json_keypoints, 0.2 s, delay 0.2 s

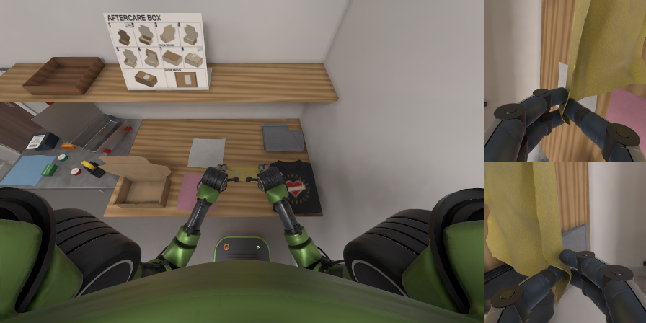R 472 -101 275, 80 0 -60, 60 0 80, 0, tips 0 -5 146, 12 3 147, -12 6 148. L 471 98 275, 80 0 -60, -60 0 -80, 0, tips 0 4 146, 12 -6 148, -12 -2 147. Base. Head 0 60. Camera 98 0 1007, 50 0 -87, 0 -100 0
{"right": {"points": [375.7, -100.4, 346.9, 465.8, -100.7, 267.0, 477.8, -100.7, 283.0], "thumb": [0.0, -4.8, 146.4], "index": [11.5, 3.1, 147.5], "middle": [-11.5, 6.1, 147.5]}, "left": {"points": [375.3, 98.5, 347.2, 465.3, 98.2, 267.2, 477.3, 98.2, 283.2], "thumb": [0.0, 4.4, 145.9], "index": [11.5, -5.5, 147.8], "middle": [-11.5, -2.4, 146.6]}, "base": [0.0, 0.0, 0.000], "head": [0.001, 1.048]}

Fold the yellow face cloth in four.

{"right": {"points": [312.4, -100.4, 338.1, 405.0, -100.7, 261.1, 416.4, -100.7, 277.5], "thumb": [0.0, 21.9, 129.9], "index": [11.5, -16.9, 136.7], "middle": [-11.5, -14.0, 137.3]}, "left": {"points": [312.1, 99.2, 338.3, 404.5, 98.9, 261.2, 416.0, 98.8, 277.5], "thumb": [0.0, -21.6, 129.3], "index": [11.5, 16.8, 135.7], "middle": [-11.5, 17.0, 136.0]}, "head": [-0.001, 1.048]}
